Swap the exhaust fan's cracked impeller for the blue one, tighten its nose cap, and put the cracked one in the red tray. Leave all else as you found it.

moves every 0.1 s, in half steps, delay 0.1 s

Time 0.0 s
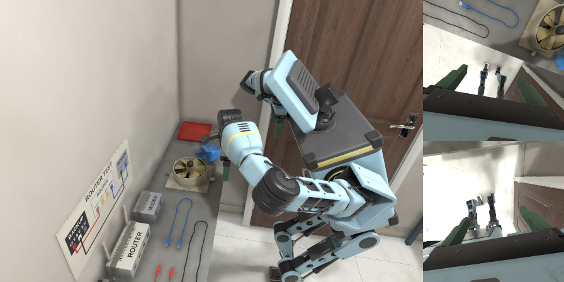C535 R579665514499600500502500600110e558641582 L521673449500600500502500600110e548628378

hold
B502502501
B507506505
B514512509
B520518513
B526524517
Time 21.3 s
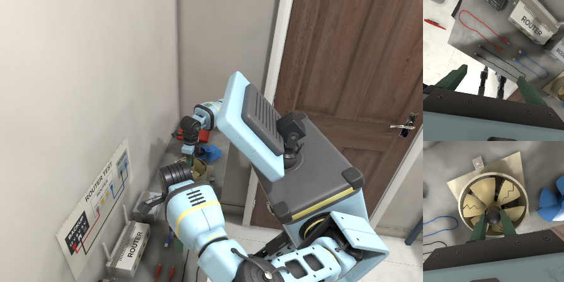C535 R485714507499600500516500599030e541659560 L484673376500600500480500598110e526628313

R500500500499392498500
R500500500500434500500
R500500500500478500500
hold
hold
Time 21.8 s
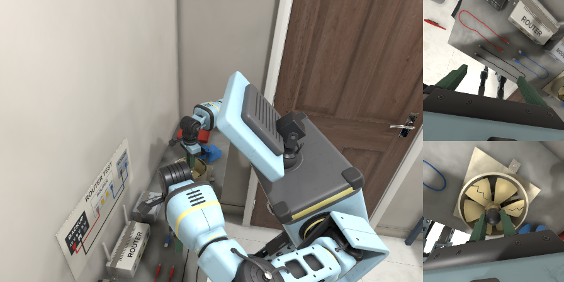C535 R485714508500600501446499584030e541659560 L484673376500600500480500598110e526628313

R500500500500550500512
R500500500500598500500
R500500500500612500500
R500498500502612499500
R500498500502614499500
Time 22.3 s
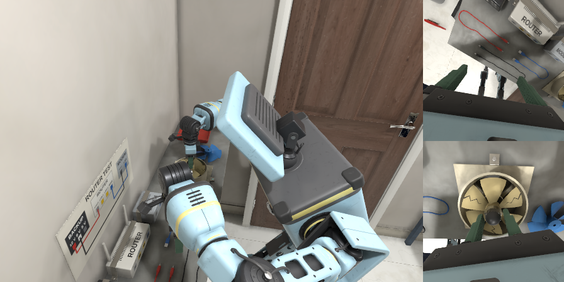C535 R485714507500600500500500600042e541659560 L484673376500600500480500598110e526628313

R500500500501614502500
R500502500501616502500
R502500499502614499500
R500500500500614500500
R500500500501614502500
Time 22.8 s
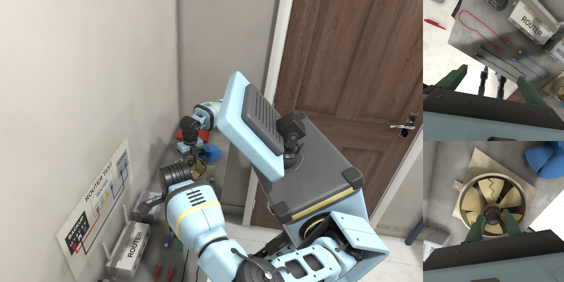C535 R485714507500600501589499545042e541660560 L484673376500600500480500598110e526628313

R500500500503614501500
R500500500500614500500
R500500500500612500500
R500500500503614501500
R500500500503614501500
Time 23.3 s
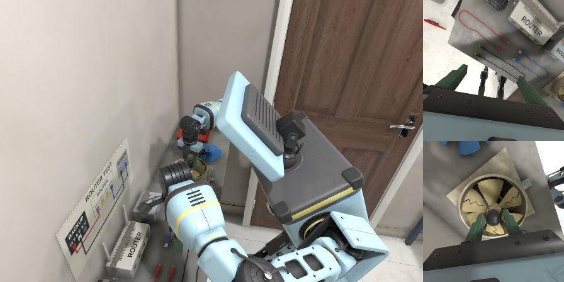C535 R485714508500600500582500442042e541659560 L484673376500600500480500598110e526628313

R500500500500614500500
R500500500500614500500
R500500500503614501500
R500500500503614501500
R500500500500614500500
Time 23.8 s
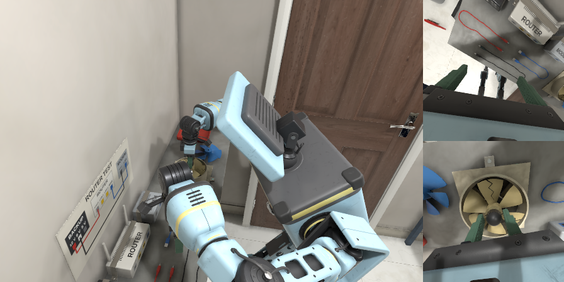C535 R485714507500600501486501401042e541659560 L484673376500600500480500598110e526628313

R500500500500614500500
R500500500503616501500
R500500500503612501500
R500500500500614500500
R500500500500616500500
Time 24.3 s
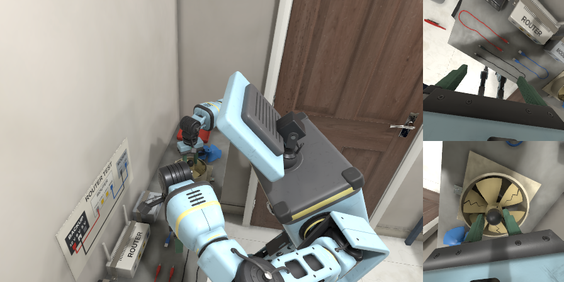C535 R485714507500600501406500466042e541659560 L484673376500600500480500598110e526628313

R500500500500598500478
R500500500500516500500
R500500500500430500500
R502500499499392498500
R504500499499386498500
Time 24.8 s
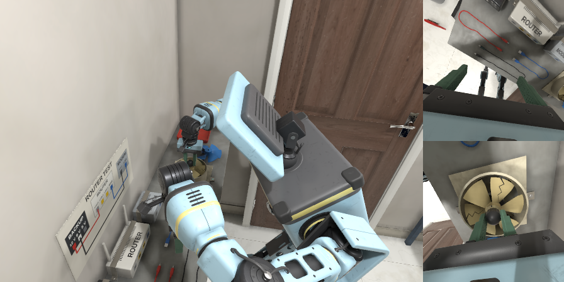C535 R485714508500600501400500503030e541659560 L484673376500600500480500598110e526628313

R504500499499384498500
R504500499499384498500
R504500499499384498500
R504500499499384498500
R506500500499384496500
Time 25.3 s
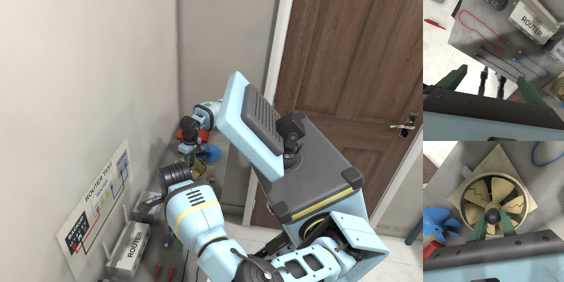C535 R485714507499600501451500413030e541659560 L484673376500600500480500598110e526628313

R506500500499384496500
R504500501499384498500
R504500501499384498500
R505500502499384496500
R505500502499384496500
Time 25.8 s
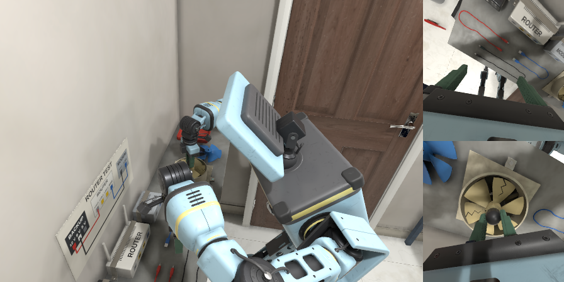C535 R485714507499600501554501416030e541659560 L484673376500600500480500598110e526628313

R505500502499384498500
R505500502499384498500
R503500503501386496500
R503500503501384497500
R503500503501384497500
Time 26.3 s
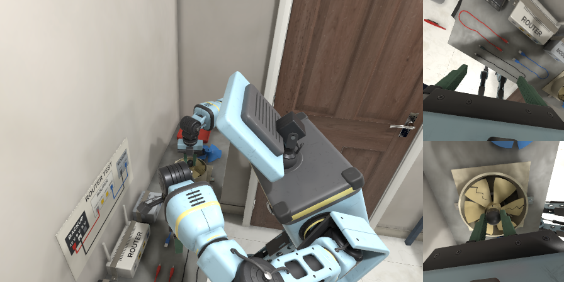C535 R485714507499600500599501510029e541659560 L484673376500600500480500598110e526628313

R501500504501384497500
R501500504499386498500
R501500504499388498500
R501500502501386497500
R501500502501386497500
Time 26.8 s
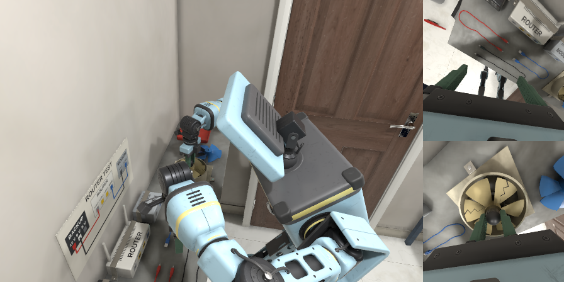C535 R485714507499600500537500593029e541658560 L484673376500600500480500598110e526628313

R501500502499386498500
R500500500500394500500
R500500500500434500500
R500500500499478498500
hold
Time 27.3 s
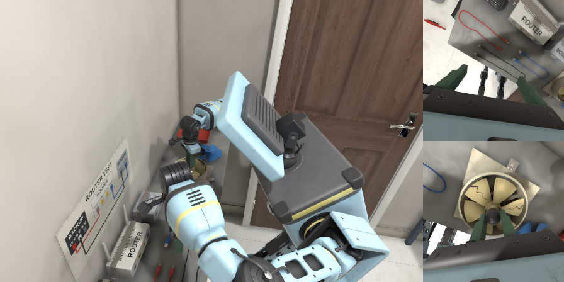C535 R485714507500600501447499585029e541658560 L484673376500600500480500598110e526628313

hold
R500500500500546500513
R500500500500594500500
R502500499500610500500
R500500500500610500500
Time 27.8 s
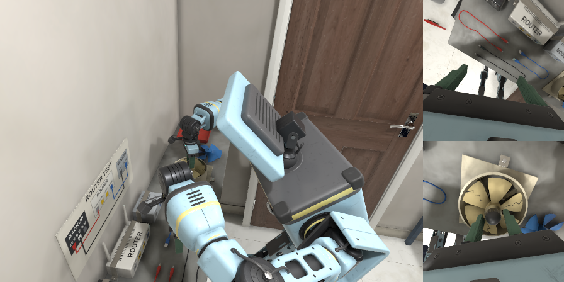C535 R485714507500600501478499598042e541659560 L484673376500600500480500598110e526628313

R500500500500612500500
R500500500500612500500
R500500500503610501500
R500500500503610501500
R500500500500610500500
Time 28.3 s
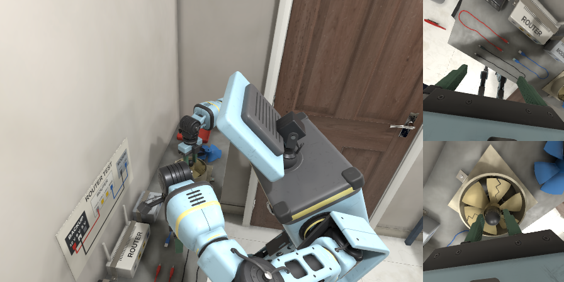C535 R485714508500600501575499567042e541658560 L484673376500600500480500598110e526628313

R500500500500610500500
R500500500503612501500
R500500500503610501500
R500500500501610502500
R500500500500612500500
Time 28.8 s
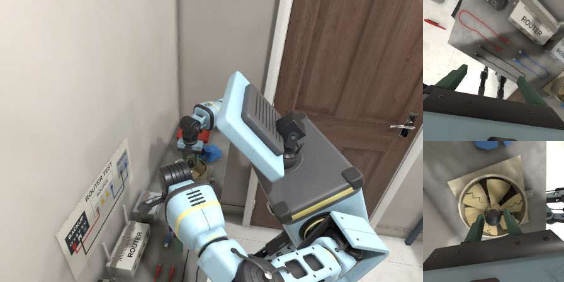C535 R485714508500600501594500467042e541659560 L484673376500600500480500598110e526628313

R500500500500612500500
R500500500501612502500
R500500500503610501500
R500500500502610499500
R500500500500612500500
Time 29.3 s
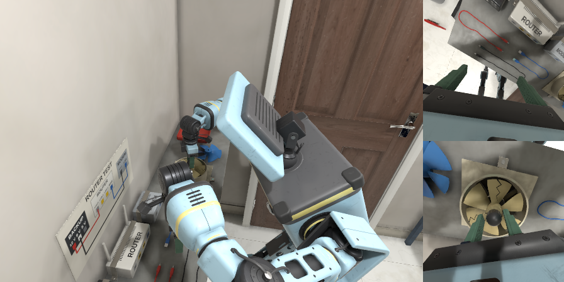C535 R485714508500600501517501401042e541658560 L484673376500600500480500598110e526628313

R500500500501610502500
R500500500503594501478
R500500500500518500500
R500500500497432499500
R501500502499394498500
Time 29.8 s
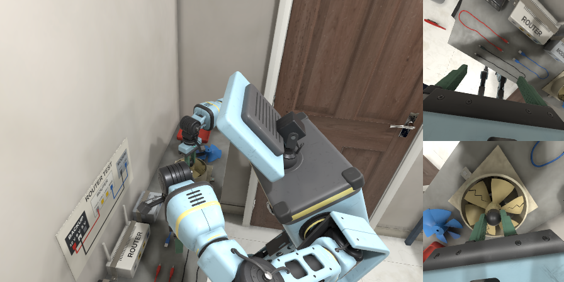C535 R485714507500600500444500417030e541658560 L484673376500600500480500598110e526628313

R501498502500386500500
R501498502500388500500
R501498502499388498500
R503498501499388498500
R502498499499390498500
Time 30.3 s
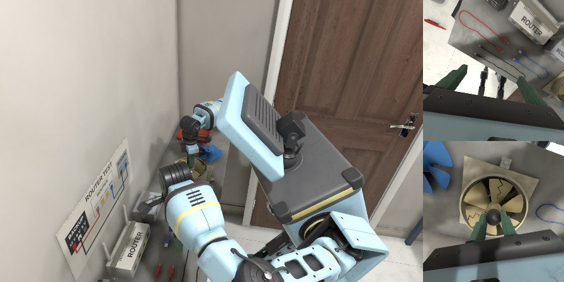C535 R485714507500600501544501410030e541658560 L484673376500600500480500598110e526628313

R502498499499388498500
R502498499497388499500
R502496499497388499500
R502496499499390498500
R504496499499388496500
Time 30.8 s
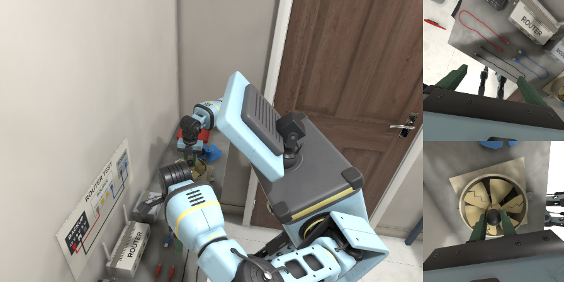C535 R485714508499600501600501494030e541657560 L484673376500600500480500598110e526628313

R504496499499390496500
R504496499499390496500
R504496501499388498500
R504496501499388498500
R504498501501390497500
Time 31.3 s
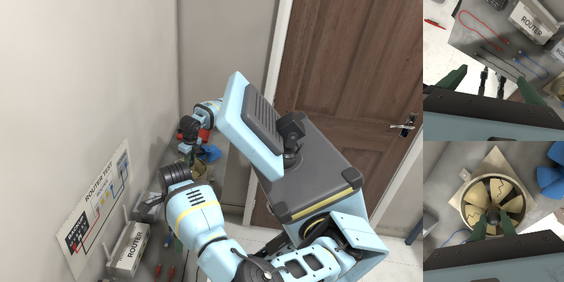C535 R485713507499600500553500585030e541657560 L484673376500600500480500598110e526628313

R503498501501388497500
R500498500499388498500
R500500500499396498500
R500500500500436500500
R500500500500480500500
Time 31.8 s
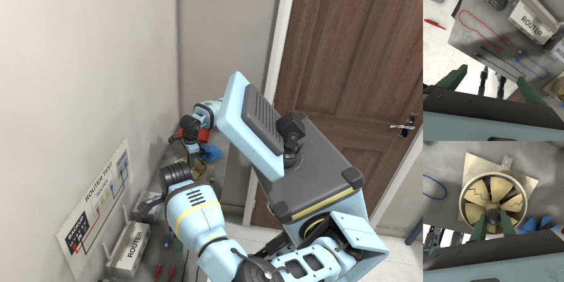C535 R485713507500600501453499588029e541658560 L484673376500600500480500598110e526628313

hold
hold
R498482507500504500500e505490502
R495466521500510500500e514472504
R488468555500524500500
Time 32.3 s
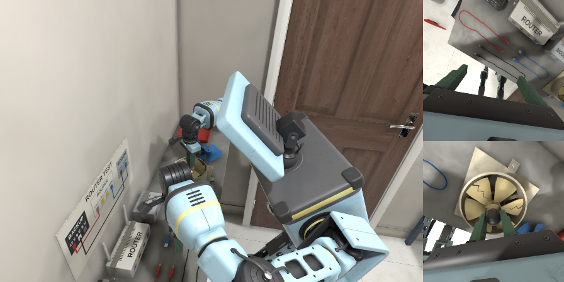C535 R485712508500600501447499585029e541657560 L484673376500600500480500598110e526628313

R479480592500536500500
R474490613500542500500
R473500617503544501500
R474518613503544501500
R477538603502544499500
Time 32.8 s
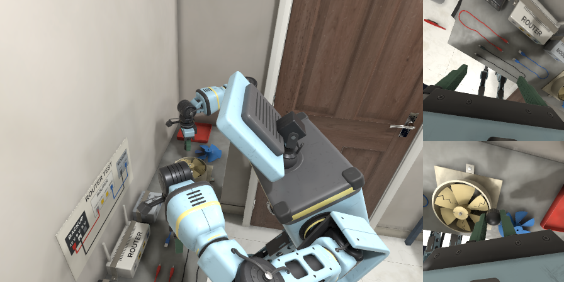C535 R480707532500600500477500597029e550639560 L484673376499600500480500598110e526628313

R485570577502544499500
R491596548503542501500
R496594525503534501500
R500574506501526502500
R502550499500514500500
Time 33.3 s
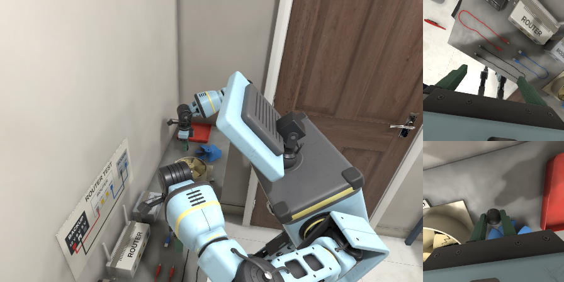C535 R476726551500600501516499599029e547645560 L484673376500600500480500598110e526628313

R502532499500504500500
R499514498
hold
R499502498
hold
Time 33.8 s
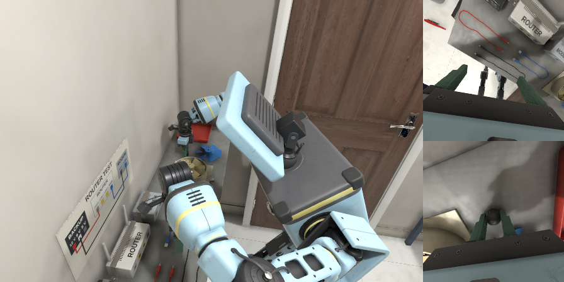C535 R476733551500600501523499597029e546649560 L484673376499600500480500598110e526628313

R500502500500500500521
hold
hold
hold
R500496500
R500472500
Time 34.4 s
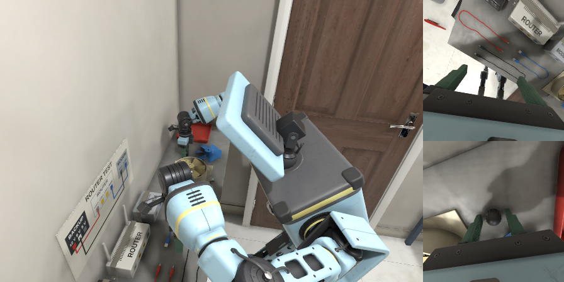C535 R475733551500600501523499597050e546649560 L484673376500600500480500598110e526628313

R499444498500498500500
R501418491500490500500
R503404478500480500505e520466497
R509416446500474500500
R517438416499470498507
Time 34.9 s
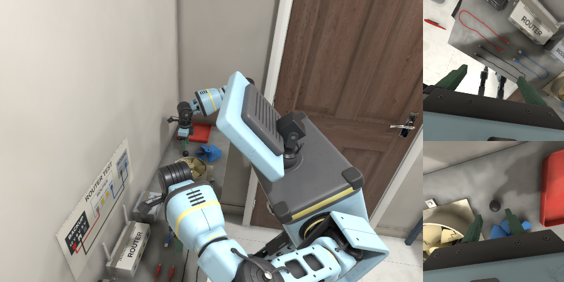C535 R476717548500600501515499599051e549641560 L484673376500600500480500598110e526628313

R523468397499470498500
R525490390498472501500
R526502387497472499500
R524502392499474498500
R516504420498480501500
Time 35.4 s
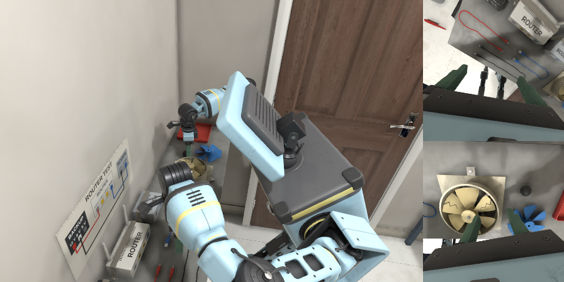C535 R482708521500600501487499599058e547643560 L484673376500600500480500598110e526628313

R511506447498488501500
R507504472499494498500
R502502489
R499502496500498500500
R499502498
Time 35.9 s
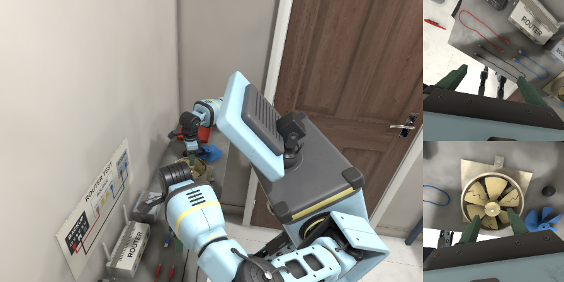C535 R485709508500600501476499597058e541659560 L484673376500600500480500598110e526628313

hold
hold
hold
R499518498
R501536497
R502540499
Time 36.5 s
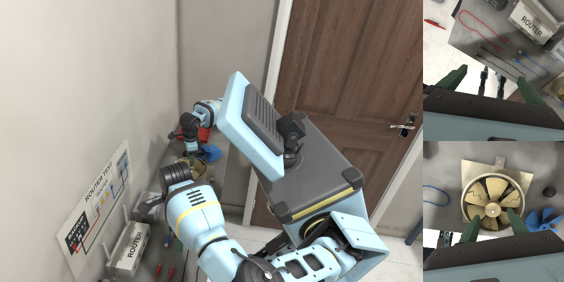C535 R485711507500600501475499597058e541659560 L484673376499600500480500598110e526628313

R500532500498500501474
R500518500
hold
hold
hold
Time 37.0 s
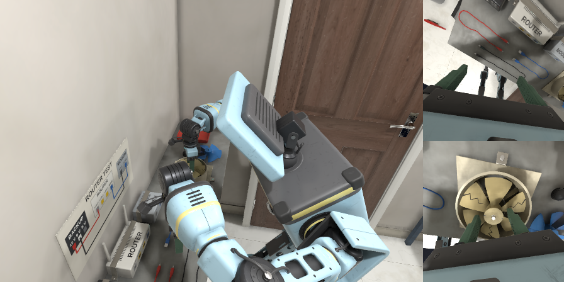C535 R485718507500600500475500597058e541659560 L484673376500600500480500598110e526628313

hold
hold
hold
hold
R500500500500500500495
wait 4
R500478500
R499458498
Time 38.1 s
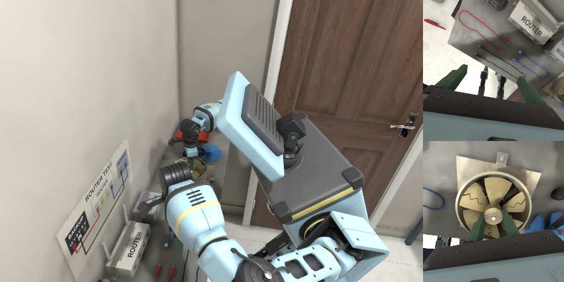C535 R485718507500600500475500597037e541659560 L484673376500600500480500598110e526628313

R499448498
R499450504500502500500
R499456528502512499500
R499466558502524499500e542398498
R499484587500534500500e559392494
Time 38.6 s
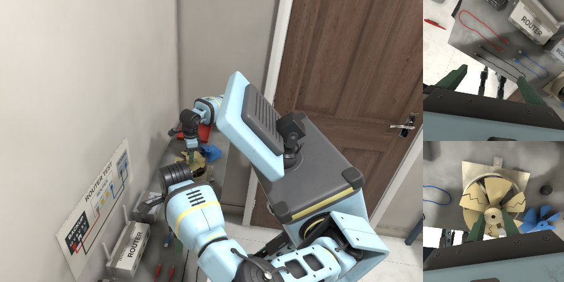C535 R485705510500600501479499598037e543653560 L484673376500600500480500598110e526628313

R502502609500542500500e561418491
R502516616500544500500e550444491
R501524618501542502500e535464492
R501528616503542501500
R502528614502542499500
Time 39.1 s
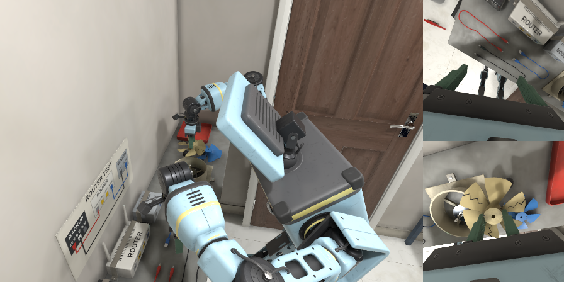C535 R485707538500600500517500599037e557632558 L484673376500600500480500598110e526629313

R502528616502542499500
R501524616503542501500
R502518614502542499500
R502512614502542499500
R501508616502542499500
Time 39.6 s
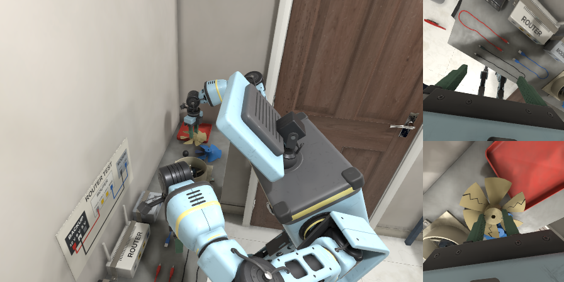C535 R486713571500600500555500583037e557634559 L484673376499600500480500598110e526628313

R499506619502542499500
R499506613504540501500
R498504604504538501500
R499502581502530499500
R500504555500520500500
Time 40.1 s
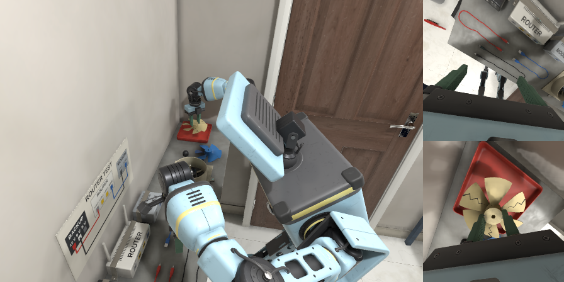C535 R486715602500600501583500556037e549645561 L484673376499600500480500598110e526628313

R500504530502510499500
R500502511502504499500
R499500503
hold
hold
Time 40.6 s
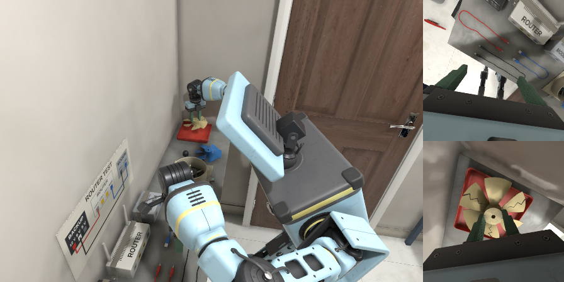C535 R486715610500600501588500547037e545652561 L484673376500600500480500598110e526628313

R497500486
R495498472
R496498472
R497500480
R498500488
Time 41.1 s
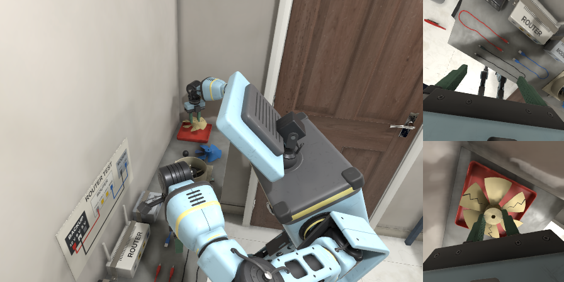C535 R485715606500600501588499547037e547648561 L484673376500600500480500598110e526628313

R499500492
hold
R499498498
hold
hold
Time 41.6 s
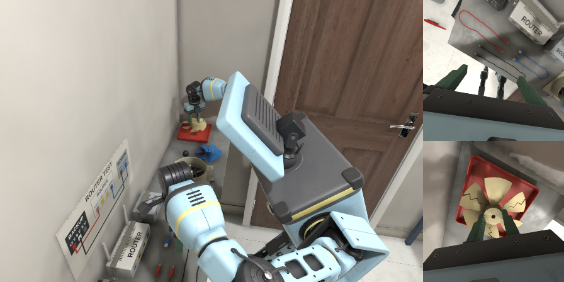C535 R485715604500600501588500547037e547647561 L484673376500600500480500598110e526628313

R500500500500502500500
hold
hold
R502522499
R502544499
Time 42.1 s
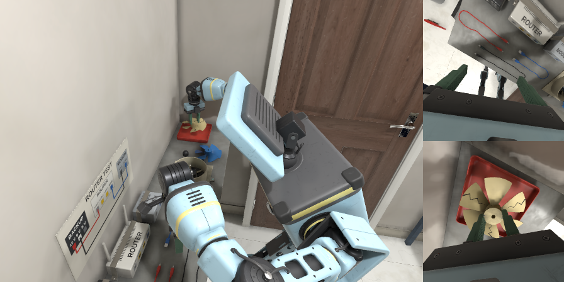C535 R485715604500600501589500546037e547647561 L484673376500600500480500598110e526628313

R500544500
R500532500
R500526500
R500522500
R500514500
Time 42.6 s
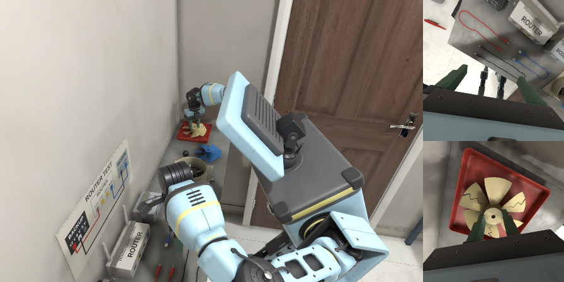C535 R485725604500600501589500546037e546651561 L484673376500600500480500598110e526628313

hold
hold
R500500500500498500519
hold
hold
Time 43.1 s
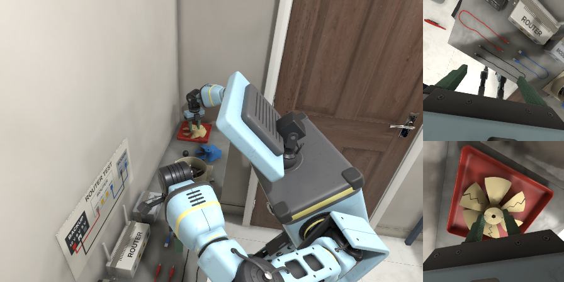C535 R485727604500600501588500547048e546652561 L484673376500600500480500598110e526628313

hold
R499496498
R501476496
R505456490500498500500
R518458460500492500500e535444498
